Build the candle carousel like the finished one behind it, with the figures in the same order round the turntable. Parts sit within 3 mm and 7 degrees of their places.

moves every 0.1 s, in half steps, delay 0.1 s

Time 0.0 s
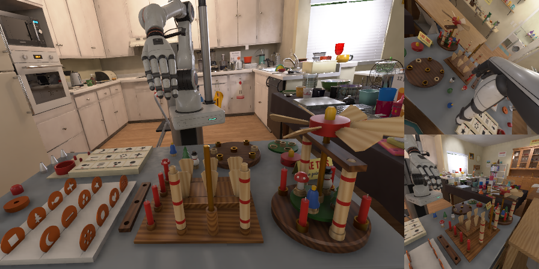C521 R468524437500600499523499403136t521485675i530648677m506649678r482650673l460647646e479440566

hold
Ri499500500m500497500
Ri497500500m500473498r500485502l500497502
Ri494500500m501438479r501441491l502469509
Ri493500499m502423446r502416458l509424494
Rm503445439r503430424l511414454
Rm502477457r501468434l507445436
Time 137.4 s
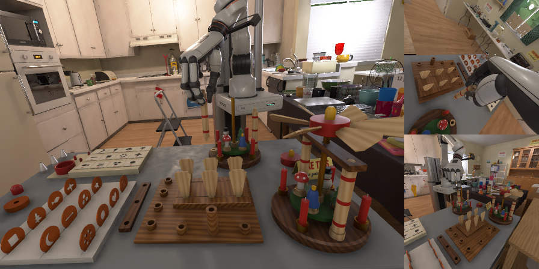C521 R501529409497600496418495443010t522551677i534583678m509581678r486561579l469560572e550424526

R525544599504510498500
R519554570504508498500
R510558543
R504550520503502500500t500513496i498493498m500493497
R500530506503502500500t500512497i498494499m500494498
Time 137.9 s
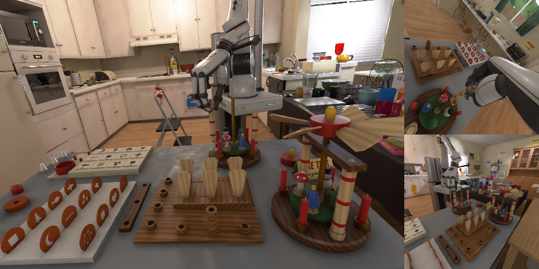C521 R505542426497600497415496448010t522550677i534583678m509581678r486561579l469560572e552423534

R502514501t500511497
R500502500
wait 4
R499500502
hold
R500500500
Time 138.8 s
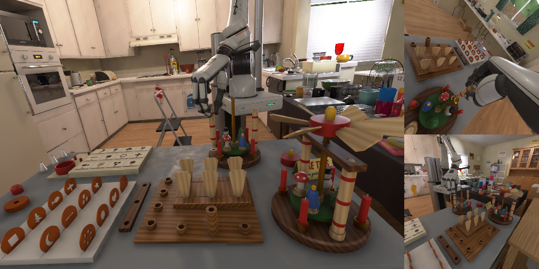C521 R505544426498600499414497448011t522550677i534583678m509581679r486561579l469560572e551423532

hold
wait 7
R499502502499500502500
R500506503
R500510503499500502500
R502510501
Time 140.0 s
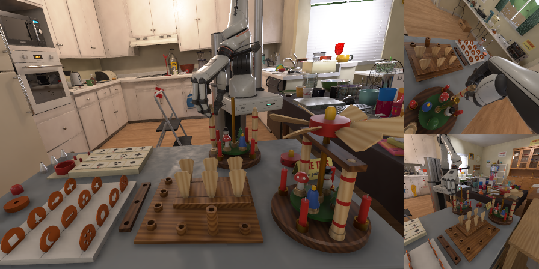C521 R505545426497600498414496448011t522550677i534583678m509581679r486561579l469560572e551423531

R502510501497500500500
R502508501
R500510503
R499510502
R499510502
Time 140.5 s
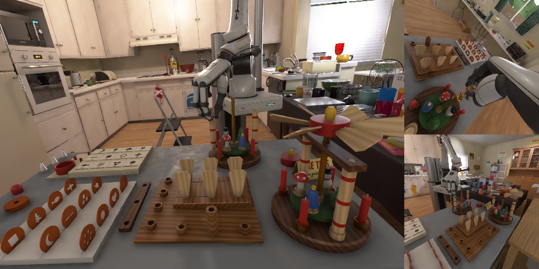C521 R505548426497600497414495448011t522550677i534583678m509581679r486561579l469560572e551423530

R500510500
R502510501
R502508501
R500504500
hold
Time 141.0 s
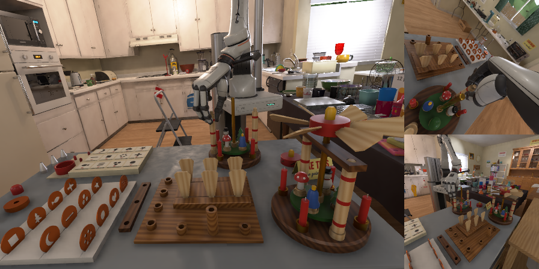C521 R505551426497600497415495448011t522550677i534583678m509581679r486561579l469560572e550423528

R500498500t500513496i499492497
R500498503t500514496
hold
hold
hold
